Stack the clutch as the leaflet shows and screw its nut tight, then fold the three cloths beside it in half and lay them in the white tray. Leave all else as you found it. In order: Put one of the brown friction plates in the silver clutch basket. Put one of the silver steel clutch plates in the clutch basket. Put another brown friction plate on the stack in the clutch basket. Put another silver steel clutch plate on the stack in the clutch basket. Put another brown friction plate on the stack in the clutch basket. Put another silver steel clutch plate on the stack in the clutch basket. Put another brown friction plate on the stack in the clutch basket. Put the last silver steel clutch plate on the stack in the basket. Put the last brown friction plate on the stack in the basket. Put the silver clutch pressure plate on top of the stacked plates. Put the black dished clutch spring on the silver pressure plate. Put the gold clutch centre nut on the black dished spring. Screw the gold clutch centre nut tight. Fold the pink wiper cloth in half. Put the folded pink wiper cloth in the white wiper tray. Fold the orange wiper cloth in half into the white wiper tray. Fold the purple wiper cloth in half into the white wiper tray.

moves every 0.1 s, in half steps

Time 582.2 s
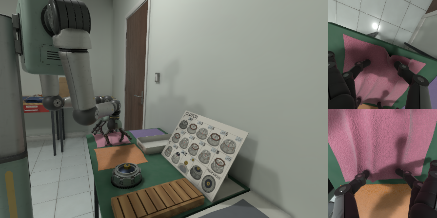C511 R421611507501600500589499546061t500460645i523602629m500538647r477603629e416546417 L396611546500600500574500568055t500537645i523397629m500464647r477398629e341548481

R500500498
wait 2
R500500496 L500500498
R500504498 L500502498
R500506498 L500502498
R500504498 L500504498
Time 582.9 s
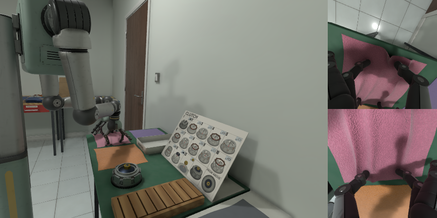C511 R421612507501600500589499546061t500460645i523602629m500538647r477603629e416546417 L396612546500600500574500568055t500537645i523397629m500464647r477398629e340548482

R500506498 L500504498
Rt500499500m500501500 L500504498
R498506496500500500500 L500506498
Lm500500499
hold
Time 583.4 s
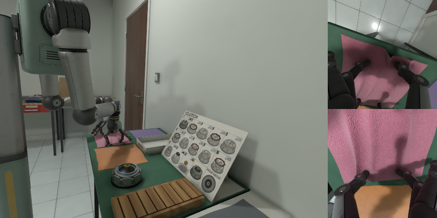C511 R421612507501600501589499546061t500460645i523602629m500538646r477603629e416545417 L396612546500600500574500568055t500537645i523397629m500464646r477398629e340548483

Rm500501501
Rm500502501
hold
R500506498t500498500 Lt500501500m500501501
Rt500503500m500497500 Lt500496500m500503501
Rt500507500m500493500 Lt500493500m500507501
R500504496t500511500m500490500 Lt500489500m500510501
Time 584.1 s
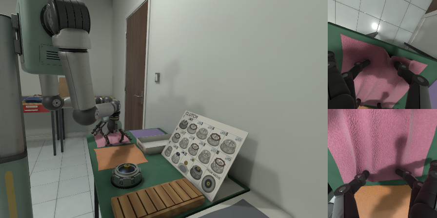C511 R421612507501600501589499546060t500460645i523602629m500538646r477603629e416546417 L396612546500600500574500568054t500536645i523397629m500464646r477398629e339548483

Rt500512500m500488500 Lt500499500m500502500
Rt500512500m500488500 L500504498t500494499i500502502m500512498r500502502
R498506496t500504499m500495499 L500504498t500488497i500506505m500522495r500505504
Rt500510498i500495504m500486497r500497502 Lt500484496m500526493r500506505
R500506496t500515496i500494505m500477494r500494505 Lt500483496i500506505m500520494r500506505
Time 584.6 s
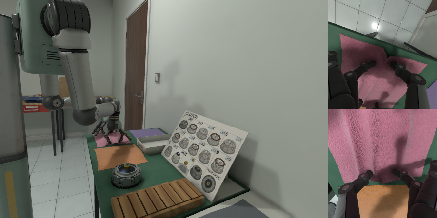C511 R421612507501600500589499546043t500469645i523602630m500529646r477602630e416546417 L396612546500600500574500568026t500526644i523402633m500482643r477401632e339548483

Rt500516496i500494505m500477493r500494505 Lt500485496i500506505m500514496r500506505
R500498498t500516496i500494505m500483495r500494505 L500498498t500505503i500494495m500488506r500495496
Rt500514497i500494505m500489497r500494505 Lt500510504i500493494m500483507
Rt500511498i500493505m500492499r500493505 Lt500513505m500484506r500493494
Rt500509499i500493504m500494499r500493505 Lt500512503
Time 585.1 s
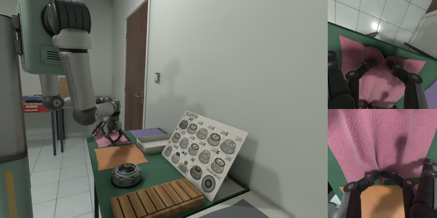C511 R420612507501600500589499546000t500487641i523593637m500505640r477593637e416546417 L396612546500600500574500568024t500522644i523398630m500480646r477399630e339548482

Rt500508498i500493504m500493498 Lt500510502m500495501
Rt500508498i500493504m500492498r500495503 Lt500509502m500495501
Rt500505499i500493504m500497500r500497502
Rt500502501i500493504m500500502 Lt500507501
Rt500501501m500503502r500498501 Lt500506501
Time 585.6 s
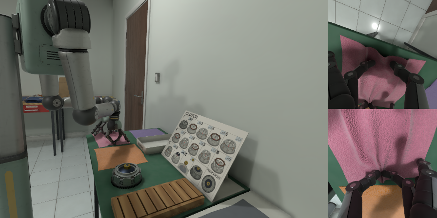C511 R420612507501600500589499546000t500488643i523582643m500506642r477587641e416546417 L396612546500600500574500568033t500527646i523397629m500476647r477398629e339548482

Ri500498500m500503502r500501499
Rt500500501i500503498m500503502r500503498
Rt500502500i500507496m500499500r500503498 Lt500504500m500497500
Rt500504499i500503499m500495498r500499500 L500504498502500498500
Ri500499501m500494498 L500504498504500496500t500503500
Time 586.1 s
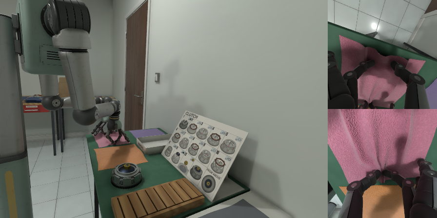C511 R420612507501600500589499546002t500489643i523584642m500508644r477587641e416546417 L396612546501600501574498568036t500529645i523397629m500475646r477398629e339548482

Rt500504499i500495502m500494498r500496502 L498504496504500496500
Rr500495503 L498504496504500496500t500500501
Ri500496502m500494498r500494503 Lt500497500
Rt500505499 Lt500496499m500498502
Rm500493498 Lt500496499
Rr500497501
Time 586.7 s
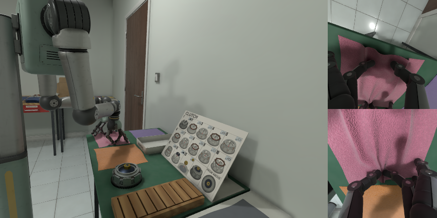C511 R420612507501600500589499546001t500489644i523578645m500508645r477580644e416546417 L396612546503600503574496567033t500527645i523397629m500476646r477398629e336548482

Rt500505498i500499500 Lm500498502
R500502498m500492497
Rt500506498 Lm500498502
L500504498
Lm500498503
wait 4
Lm500498501
L500506498498500500500
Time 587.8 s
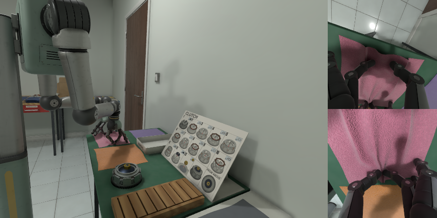C511 R420611507501600500589499546001t500489644i523577645m500508645r477577645e416546417 L396612546503600503574496568032t500526645i523397629m500476647r477398629e337548482

L500504498
L500504498500500500500
Lm500498501
hold
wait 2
L500506498500500500500m500498500
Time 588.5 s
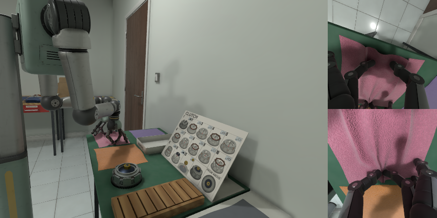C511 R420611507501600500589499546001t500489644i523577645m500508645r477577645e416546417 L396612546502600502574497568032t500526645i523397629m500476647r477398629e338548482

hold
L500504498498500502500
L500504498
Lm500498501
hold
L500506496
hold
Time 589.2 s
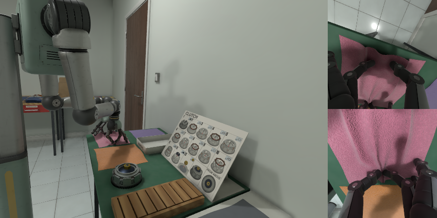C511 R420611507501600500589499546001t500490644i523577645m500508645r477577645e416546417 L396612546501600500574499568033t500526645i523397629m500476646r477398629e339548483

hold
Lt500497500m500501501
Lt500495500m500504501
L500504498
L500504498502500498500t500495500m500500501
Lt500495500m500498500
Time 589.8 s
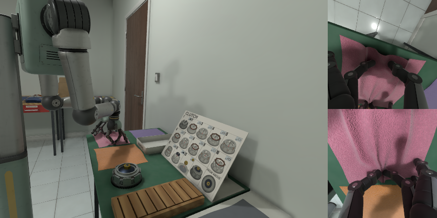C511 R420611507501600500589499546001t500490644i523577645m500508645r477577645e416546417 L396612546501600501574499568027t500521645i523397629m500476646r477398629e339548482

L500506498t500495500
Lt500495500
Lt500495500m500499501
Lt500495500m500499501
L498506496t500499500
Lt500494498i500502502m500507499r500502502
Lt500490496i500506505m500514497r500505505
